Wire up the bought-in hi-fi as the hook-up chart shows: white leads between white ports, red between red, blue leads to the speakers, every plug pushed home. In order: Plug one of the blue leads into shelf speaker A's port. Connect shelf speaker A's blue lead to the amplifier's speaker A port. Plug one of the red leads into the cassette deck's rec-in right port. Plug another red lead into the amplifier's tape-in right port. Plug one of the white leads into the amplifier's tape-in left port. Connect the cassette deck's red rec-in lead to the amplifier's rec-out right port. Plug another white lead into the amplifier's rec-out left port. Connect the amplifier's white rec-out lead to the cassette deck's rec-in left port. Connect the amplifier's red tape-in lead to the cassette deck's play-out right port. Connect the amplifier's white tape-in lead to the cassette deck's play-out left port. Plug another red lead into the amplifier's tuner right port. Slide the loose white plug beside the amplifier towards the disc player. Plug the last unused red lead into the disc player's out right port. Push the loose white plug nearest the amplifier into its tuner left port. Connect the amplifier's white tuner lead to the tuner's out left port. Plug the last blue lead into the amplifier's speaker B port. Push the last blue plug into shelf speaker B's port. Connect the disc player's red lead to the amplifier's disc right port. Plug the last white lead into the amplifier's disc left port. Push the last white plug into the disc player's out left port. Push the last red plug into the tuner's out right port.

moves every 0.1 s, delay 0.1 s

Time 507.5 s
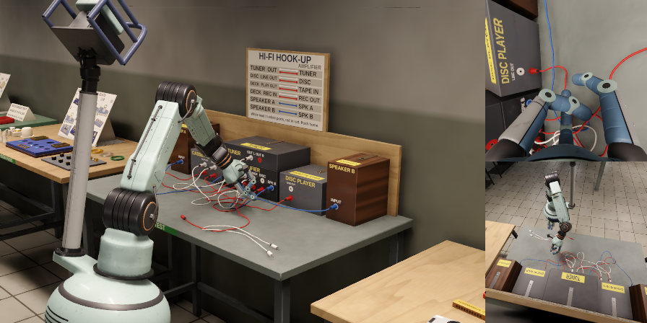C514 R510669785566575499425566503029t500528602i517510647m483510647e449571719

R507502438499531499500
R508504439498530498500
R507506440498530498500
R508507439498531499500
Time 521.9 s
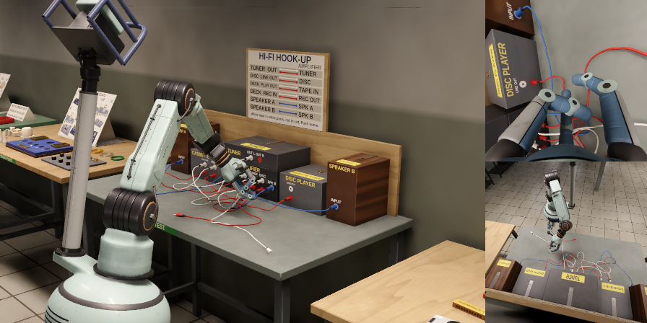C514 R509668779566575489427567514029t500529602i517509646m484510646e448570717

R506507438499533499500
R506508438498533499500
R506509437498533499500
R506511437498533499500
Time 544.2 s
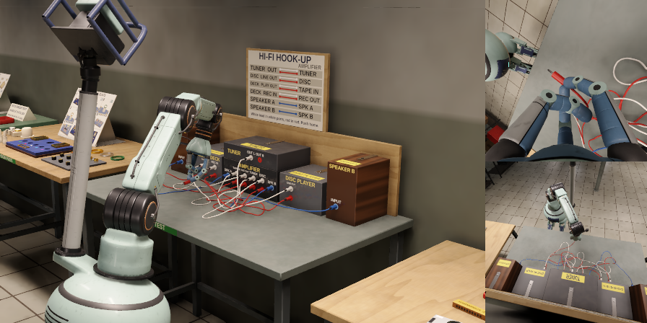C514 R454655802478594474559534573012t500528600i507500644m493501644e446587735

R517490510506464496500
R518493511505464497500
R519495511504463499500
R519497511503463500500
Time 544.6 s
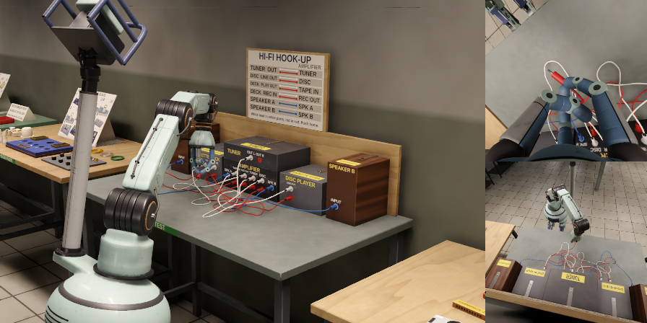C514 R462652807496597476512524596012t500528600i507500644m493501644e445590738

R519498511502463500500
R519499512501463499500
R519499512500463499500
R519500512499464499500
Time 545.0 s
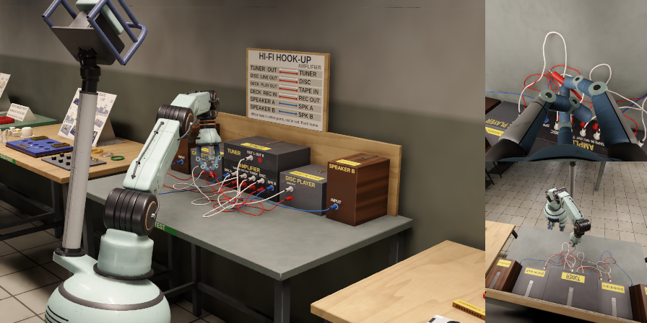C514 R471651812508598480459522589012t500528600i507500644m493501644e445595741

R519499513498463498500
R518499513498463497500
R517498512498464496500
R517497512497464493500
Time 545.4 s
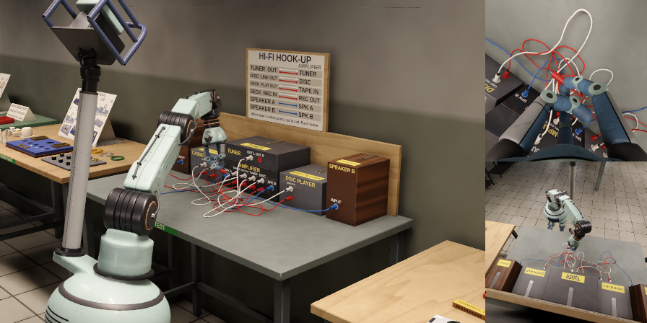C514 R479650817521597486419525553012t500528600i507500644m493501644e445599743

R517497513497464492500
R516497513498464490500
R516496512500465488500
R515495510502465487500
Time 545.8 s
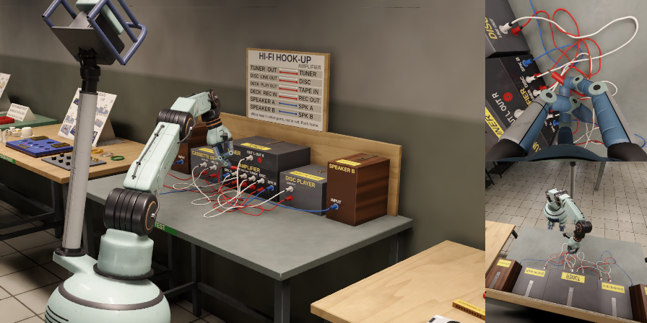C514 R488649823538593498407538503012t500528600i506500644m493501644e444592739

R515495510503465487500
R515495510505466487500
R516497510506467488500
R521501513506472490500
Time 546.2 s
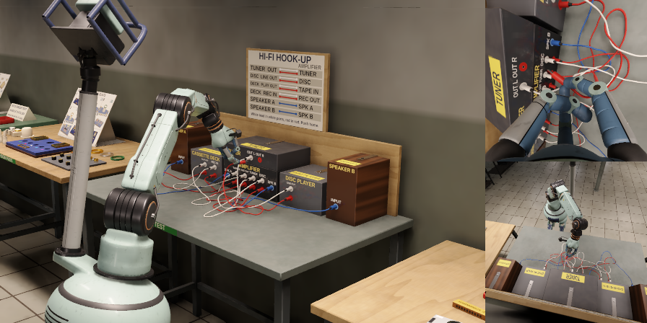C514 R495647828549583525426555461012t500528600i506500644m493501644e445579728

R525505516506479493500
R522507515504488496500
R515506510
R507503505
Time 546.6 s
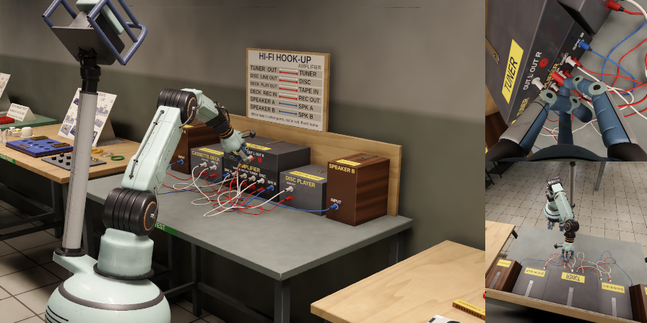C514 R504649835547577543444564447012t500528600i506500644m493501644e449580728

hold
R500500500
hold
hold
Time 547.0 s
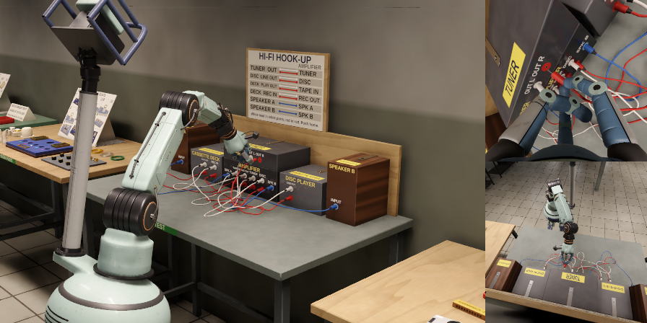C514 R505650836547577543444564448012t500528600i506500644m493501644e450581728

R501501501500500501500
R503502503
R504503504499500501500
R504503504499500501500
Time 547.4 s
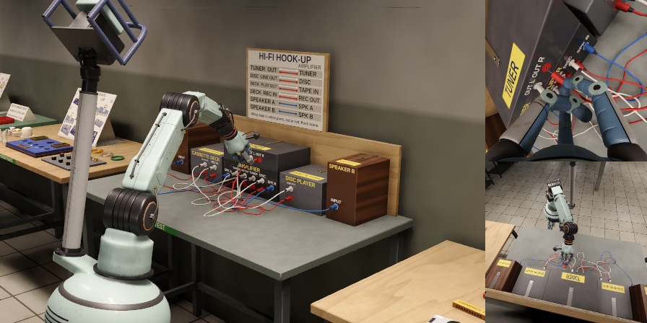C514 R506650837546578543443563447012t500528600i506500644m493501644e450583730

R502503504
R501503504
R500503503
R500503503
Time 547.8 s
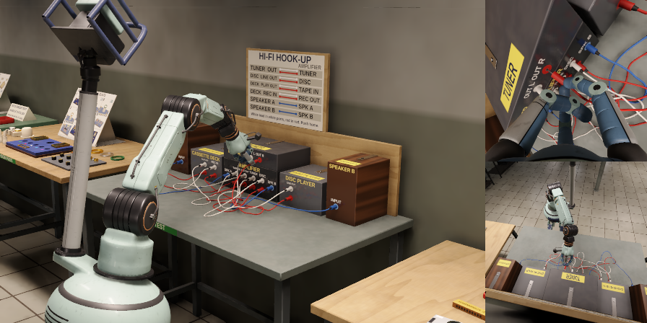C514 R507652838546578542442563447012t500528600i506500644m493501644e451585731

R500503503
R501502503
R501497503
R502493503
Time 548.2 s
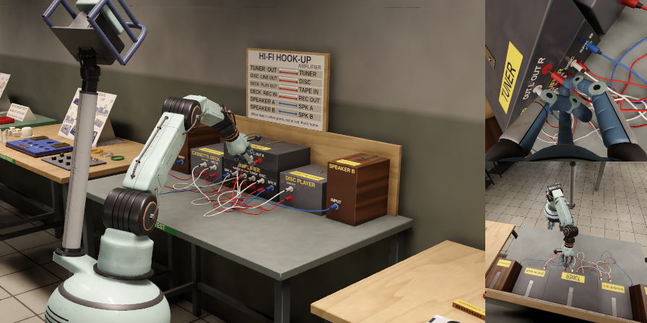C514 R507652840546578542442563447012t500528600i506500644m493501644e451586732

R501494502
hold
hold
hold
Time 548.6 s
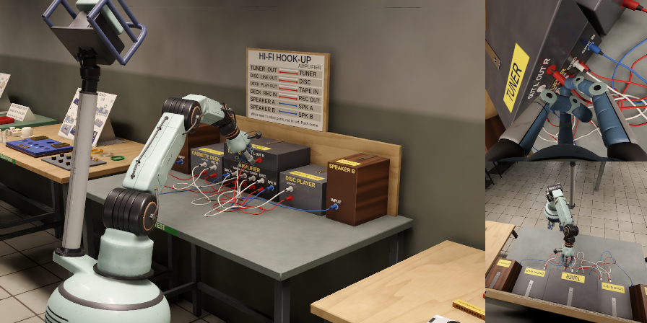C514 R507650840546578542442562447012t500528600i506502644m492503644e451586732

R503498502499500501500
R505496503498500502500
R506496505
R507496507t500500502
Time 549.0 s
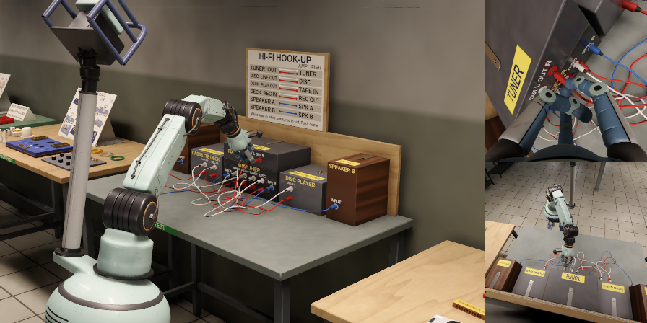C514 R508649841545580541441560446013t500528600i506503645m492504644e452589734

R508497507
R509497508t500500499i488494493m512494492
R509498509i489491492m512491491
R509499509m513490491
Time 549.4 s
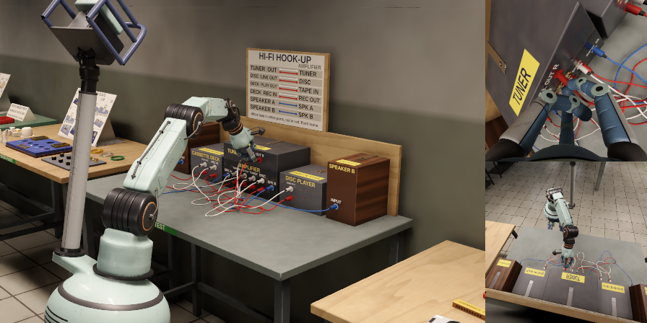C514 R510648843544580540441560446017t500528600i507508645m492508645e453593736

R507498506i488492493m513492492
hold
R504501503
R502503501
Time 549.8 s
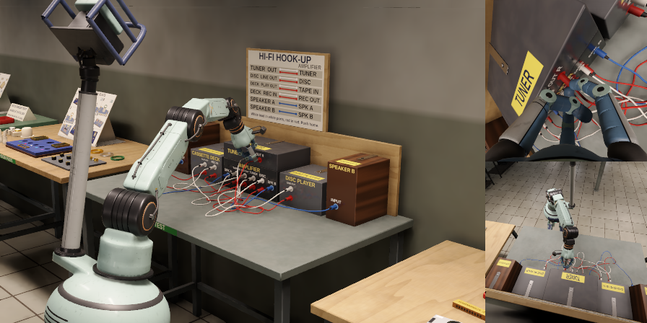C514 R510647843544580540441560446019t500528600i507510646m492510646e453594737

R499505499
R497505497
R496504496t500500502i488494493m513494492
R496503496t500499500i488497494m513497493
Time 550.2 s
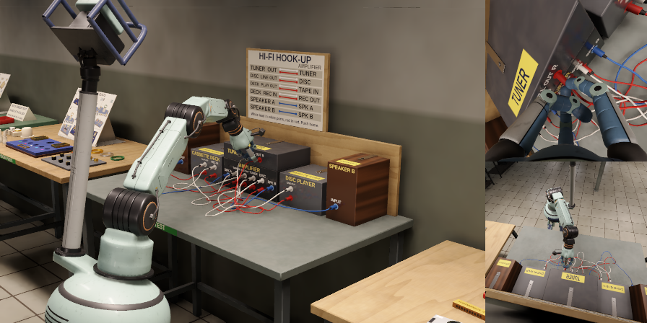C514 R509649842545580541441560446012t500528600i506502644m492502644e452590735

Rt500500499i489501495m513500493
hold
hold
Ri507504501m495503499
Rt500500501i507504500m493504499
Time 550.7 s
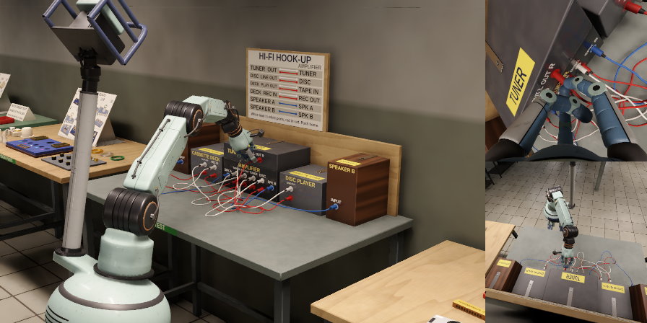C514 R509649841545579541441561446012t500528599i506501644m492502644e452589734

Rt500500502
Rt500500502i508505500m491505501
R500501500t500500502i507505502m495504503
Ri504504502m498504503
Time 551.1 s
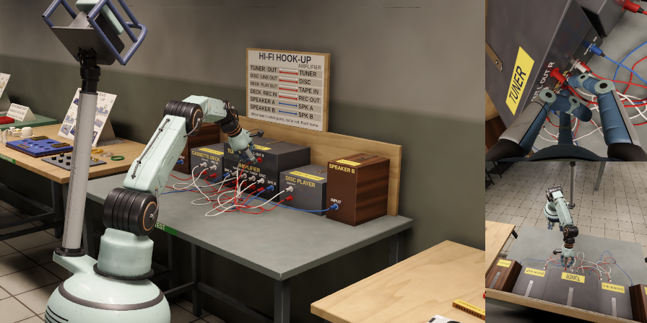C514 R508649841545580541441561446026t500528602i515507645m483507644e452589734

Rt500500498
Ri500501501m501501501
hold
hold
R497496497
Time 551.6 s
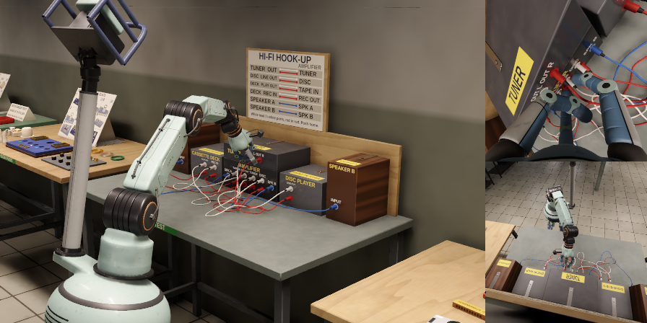C514 R508649841545580541441561446028t500528600i517509647m483510646e452589734

R493491494t500500501
R488483489t500500502
R483478484
R479473480t500500502
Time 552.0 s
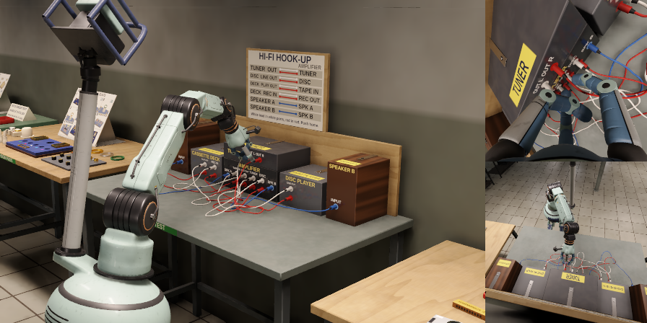C514 R503643836545579541441561446028t500528601i517509647m483510646e449581729

R476473478
R473475475
R470479472499500501500
R466484469
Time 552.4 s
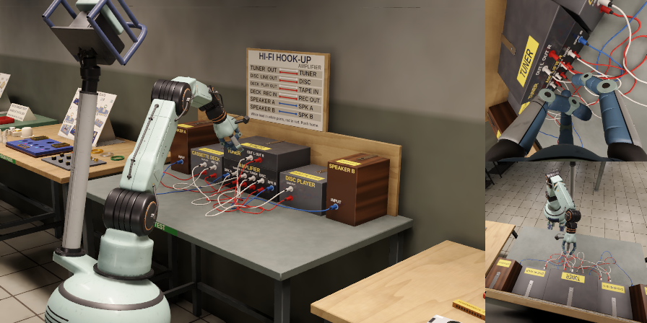C514 R492632826545579541441561446028t500528602i517509647m483510646e444568716

R465490467
R467495469
R471497473
R479499481
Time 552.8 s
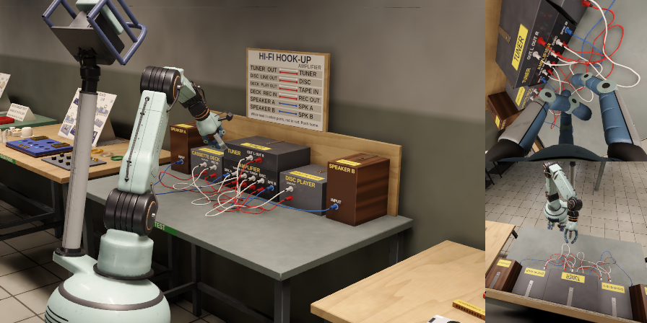C514 R477629812545580541441561446028t500528603i517509647m483510646e438558703

R487500489
R494501495
hold
hold
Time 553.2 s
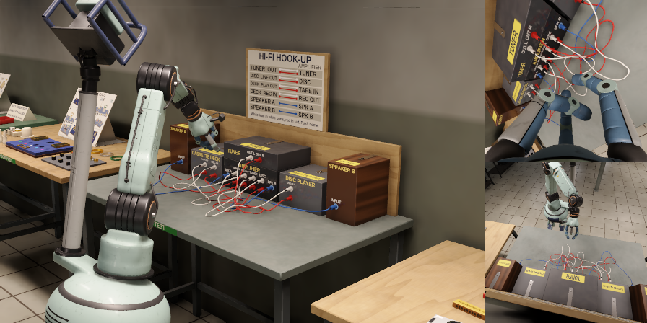C514 R474629809544580541441560446028t500528603i517509647m483510646e437557700

R500500500500500500500
hold
Ri508505500m491506501
Ri510507501m489506501
Ri511507501m489507501
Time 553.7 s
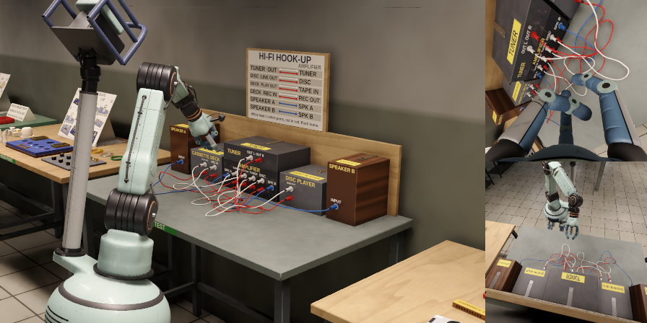C514 R474629809544580541441560446034t500528602i520511647m480512647e437557700

Ri512507501m488507501
Ri512507501m488507501
Ri512507500m488507500
Ri512507499m488507499
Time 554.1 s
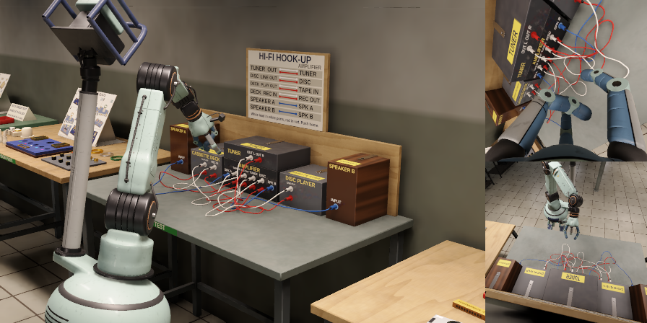C514 R474629809544580541441560446055t500528603i534520648m465520648e437557700

Ri511506499m489506499
hold
Rm496502499
hold
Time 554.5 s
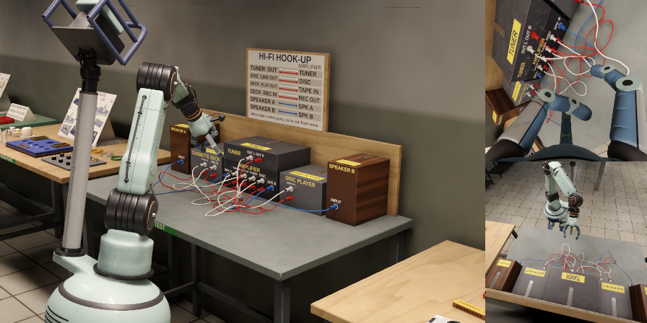C514 R474629809544580541441560446074t500528602i546526647m454527647e437557700

hold
hold
hold
hold
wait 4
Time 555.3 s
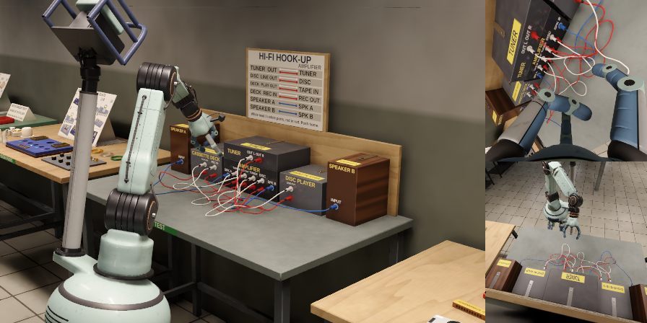C514 R474629809544580541441560446074t500528602i546527647m453527646e437557700

hold
hold
hold
hold
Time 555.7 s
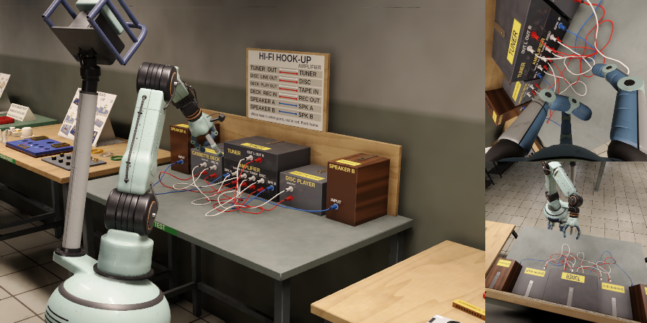C514 R474629809544580541441560446074t500528603i546527647m453527646e437557700

hold
hold
hold
hold
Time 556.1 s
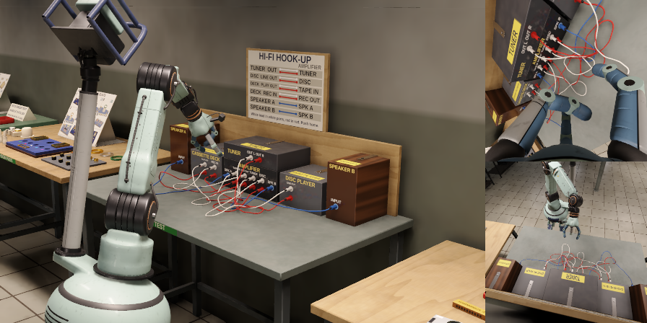C514 R474629809544580541441560446074t500528602i546527647m453527646e437557700

done
